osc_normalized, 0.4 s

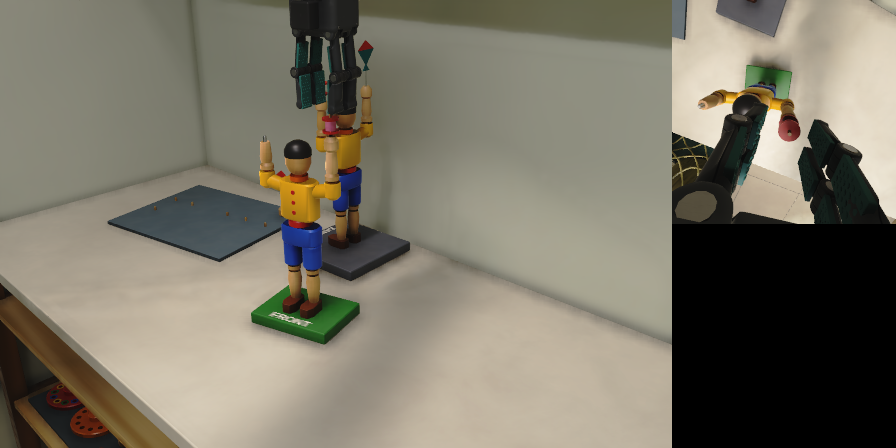R 656 -574 371, 0 0 -100, -13 -99 0, 43. Base. Camera -173 -1106 598, 78 49 -39, 52 -85 -3

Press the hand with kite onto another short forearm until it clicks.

[0.144, 0.398, -0.064, 0.000, -0.006, -0.323, 0.30, 0.000, 0.000, 0.000]
